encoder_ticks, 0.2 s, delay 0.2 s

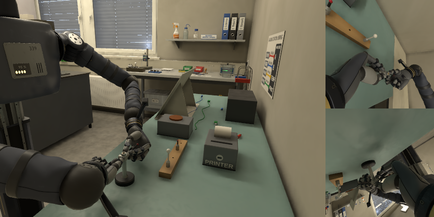R joints 65 29 -85 58 140 -85 126, 529 -46 930, -7 100 -1, -72 -5 -69, 4, tips 15 36 124, 24 57 126, 6 54 125, -10 40 61, -21 40 55. L joints 40 45 -73 102 29 -7 140, 523 19 930, 7 -100 0, -85 -6 53, 4, tips 15 -36 124, 24 -53 125, 6 -57 126, -9 -40 60, -21 -39 55. Torso joints 734. Camera 853 -439 1244, -41 86 -29, 90 44 2
2790,2376,1086,2703,3645,1082,3482,4,15,36,124,24,57,126,6,54,125,-10,40,61,-21,40,55,2504,2565,1213,3214,2380,1974,3643,4,15,-36,124,24,-53,125,6,-57,126,-9,-40,60,-21,-39,55,734

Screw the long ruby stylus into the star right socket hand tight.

2799,2354,1084,2667,3642,1047,3469,0,16,48,120,22,50,124,6,49,123,-10,41,57,-21,41,52,2453,2556,1275,3235,2353,1932,3645,0,16,-46,121,23,-49,123,6,-51,123,-9,-40,58,-21,-40,52,734
